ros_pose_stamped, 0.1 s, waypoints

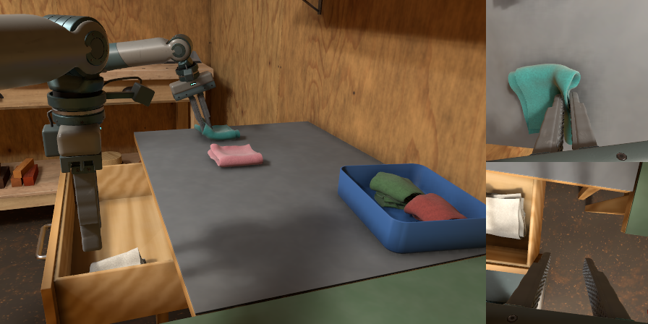R 539 -373 891, 0 0 -100, -1 -100 0, 50. L 881 306 834, 30 -1 -95, -95 0 -30, 10. Base. Camera 566 -939 1203, 31 88 -35, 95 -32 3
right_pose: {position: {x: 0.5393, y: -0.3731, z: 0.8913}, orientation: {x: -1.000, y: 0.003, z: 0.000, w: 0.002}}
right_gripper: {position: 0.0496}
left_pose: {position: {x: 0.8809, y: 0.3063, z: 0.8337}, orientation: {x: -0.697, y: 0.700, z: -0.111, w: 0.107}}
left_gripper: {position: 0.0099}
base: {forward: 0.0000, left: 0.0000, turn_left: 0.000}

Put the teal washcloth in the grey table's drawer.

right_pose: {position: {x: 0.5392, y: -0.3737, z: 0.8917}, orientation: {x: -1.000, y: 0.001, z: 0.003, w: 0.002}}
left_pose: {position: {x: 0.8784, y: 0.3053, z: 0.8693}, orientation: {x: -0.697, y: 0.700, z: -0.112, w: 0.108}}
left_gripper: {position: 0.0075}
base: {forward: 0.0002, left: -0.0001, turn_left: 0.000}
